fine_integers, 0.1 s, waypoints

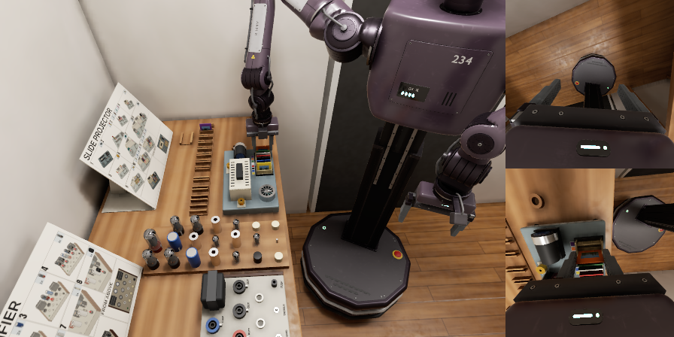R 115 -449 95, 0 0 -100, -48 88 0, 49. L 305 97 197, 0 0 -100, 8 -100 0, 110. Base. Camera 866 -84 864, -60 -33 -73, -44 90 -4
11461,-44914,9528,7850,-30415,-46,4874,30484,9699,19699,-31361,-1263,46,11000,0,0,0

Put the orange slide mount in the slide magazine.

11469,-44968,8514,7666,-30448,61,3774,30455,9728,19706,-31382,-1025,24,11000,-40,0,1
